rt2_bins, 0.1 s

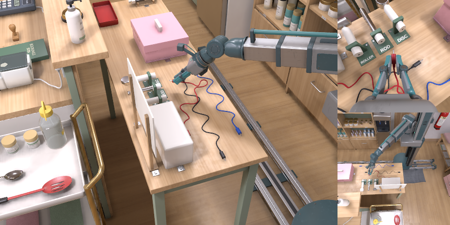R 550 588 64, 33 58 -74, 87 -49 0, 11. Camera -562 936 988, 70 -19 -69, -29 -96 -3

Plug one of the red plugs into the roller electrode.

0 121 126 128 128 128 142 254
